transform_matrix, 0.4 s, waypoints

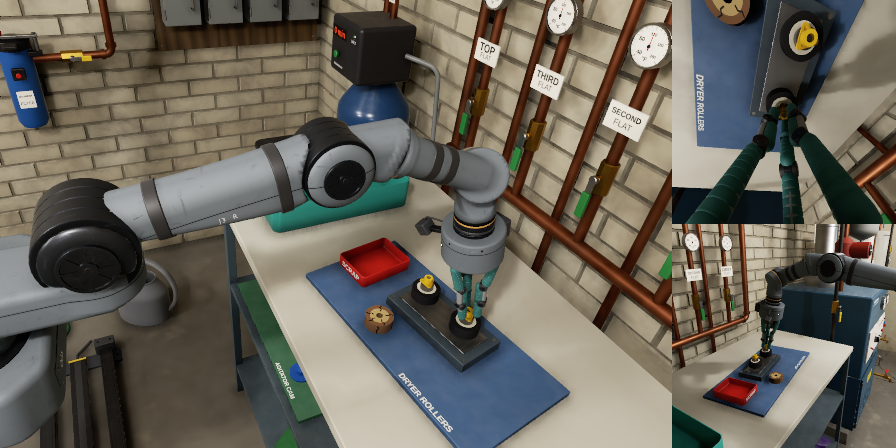R 792 1 955, 21 0 -98, 30 95 6, 15. Base. Camera 280 -504 1602, 34 74 -58, 92 -38 7
matrix: -0.930 0.304 0.206 0.792 0.310 0.951 0.001 0.001 -0.195 0.065 -0.979 0.955; gripper: 0.015
base: 0.000 0.000 0.000

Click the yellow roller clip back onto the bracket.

matrix: -0.930 0.303 0.208 0.792 0.310 0.951 0.002 0.001 -0.197 0.066 -0.978 0.957; gripper: 0.027
base: 0.000 -0.001 0.000
